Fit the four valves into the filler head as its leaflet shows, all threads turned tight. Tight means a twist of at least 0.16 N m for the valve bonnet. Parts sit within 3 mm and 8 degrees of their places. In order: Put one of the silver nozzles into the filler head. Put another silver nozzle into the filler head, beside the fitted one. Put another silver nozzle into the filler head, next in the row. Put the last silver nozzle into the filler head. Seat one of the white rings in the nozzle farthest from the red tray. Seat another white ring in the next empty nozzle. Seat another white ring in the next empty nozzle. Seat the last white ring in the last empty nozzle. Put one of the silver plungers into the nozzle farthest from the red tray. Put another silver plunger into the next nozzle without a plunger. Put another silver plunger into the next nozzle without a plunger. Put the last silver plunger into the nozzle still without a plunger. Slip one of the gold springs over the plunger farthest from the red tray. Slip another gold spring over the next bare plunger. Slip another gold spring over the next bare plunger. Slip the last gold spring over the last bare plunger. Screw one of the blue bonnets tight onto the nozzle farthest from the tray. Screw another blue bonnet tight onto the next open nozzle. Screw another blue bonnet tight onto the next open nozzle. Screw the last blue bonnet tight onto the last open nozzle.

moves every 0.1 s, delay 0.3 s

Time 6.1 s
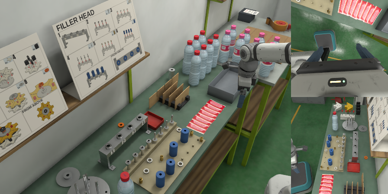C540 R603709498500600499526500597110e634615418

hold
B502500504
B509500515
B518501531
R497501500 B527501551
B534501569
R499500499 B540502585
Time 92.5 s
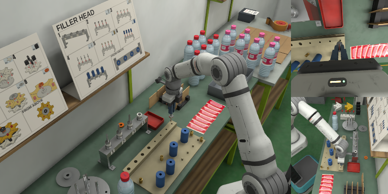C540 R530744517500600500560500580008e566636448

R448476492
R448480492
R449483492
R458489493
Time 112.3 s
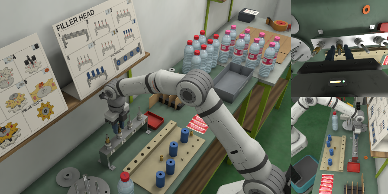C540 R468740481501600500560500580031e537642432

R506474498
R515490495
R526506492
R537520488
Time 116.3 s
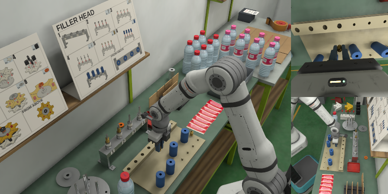C540 R513753468501600500560500580015e558626426

R463465531
R461468533
R461473534
R461476534
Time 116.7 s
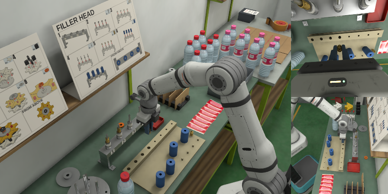C540 R500736479501600499560500580015e558626426

R467483528
R476489521
R487496511
hold
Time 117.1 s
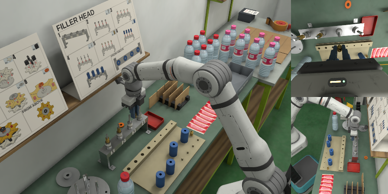C540 R485725492501600499560500580015e550634432

hold
hold
hold
R500506501
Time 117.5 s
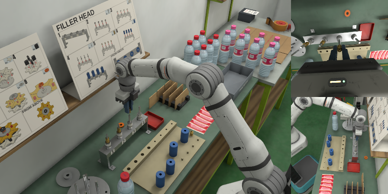C540 R480724496501600499560500580015e546639436

R500511501
R500513500
R500510500
R500512500
R500517500
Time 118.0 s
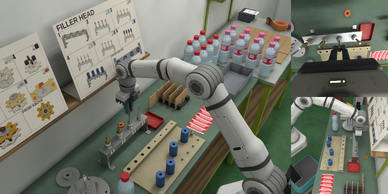C540 R480726496501600499560500580015e545639437

R500523500
R500524499
R500518499
R500511500
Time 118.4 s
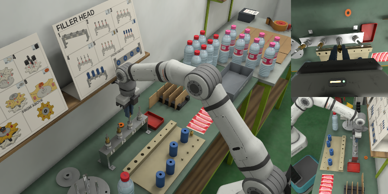C540 R480731496501600499560500580015e544640438

R500505500
hold
hold
R500501500500500500516
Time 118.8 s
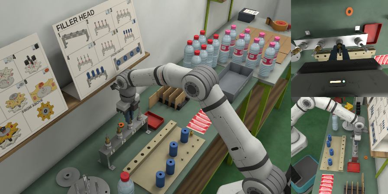C540 R480739496501600500560500580015e543642439

hold
hold
hold
hold
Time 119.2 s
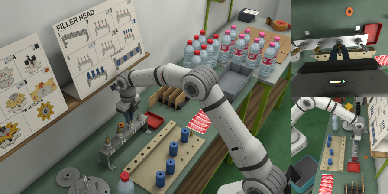C540 R480739496501600500560500580018e543642439

hold
R500487500500499500500
R501475500500498500500
R503467500500497500500
R509471501500496500500
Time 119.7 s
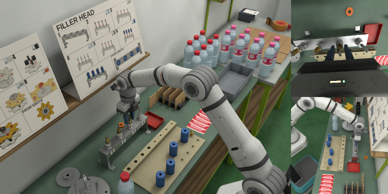C540 R480739496501600500560500580031e543643439

R521484504500495500500
R535498507500495500500
R548510510499494500500
R554516512500493500500
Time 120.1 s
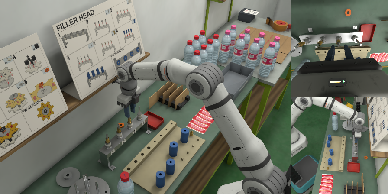C540 R482728496501600500556500583031e546639437

R556520514500492500500
R555522514500491500500
R554524515500491500500
R554525515500491499500
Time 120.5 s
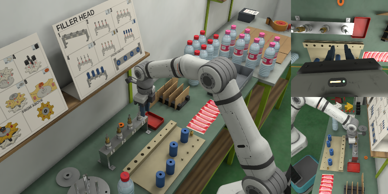C540 R501732500500600500548500588031e555633437

R554525514500491499500
R554526512500492499500
R554528509500492500500
R553529505501492500500
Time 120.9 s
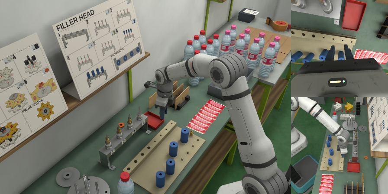C540 R523742506500600499537501593031e563631440

R549531497501493500500
R544531489500494499500
R532525484500495499500
R519517483
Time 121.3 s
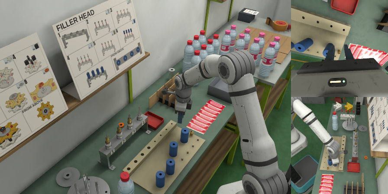C540 R544753509500600499526501597031e571632445

R508508488500499500500
R503503495
hold
hold
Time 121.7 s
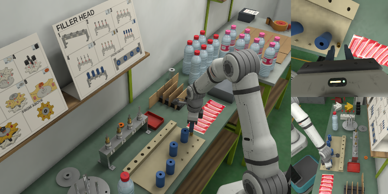C540 R555762504500600499521501598031e576632447

hold
R499509500
R500518500
R500521500
R500515501
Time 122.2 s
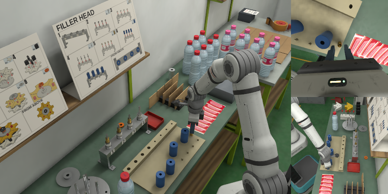C540 R556762502500600499520501598031e576632447

R500508500
hold
hold
R500500500500500500470
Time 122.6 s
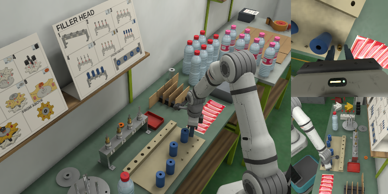C540 R556769502500600499520501598031e574635451

R500500500
hold
hold
hold
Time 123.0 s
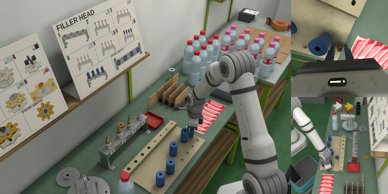C540 R556770502500600499520501598030e574635452

hold
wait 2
R500490500
R500478500
R499463500500502500500
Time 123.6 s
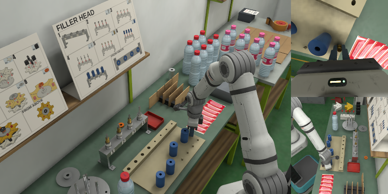C540 R556770502500600499520501598015e574635452

R496455500500505500500
R485451503500507500500
R474453504500508500500
R462461506500509500500
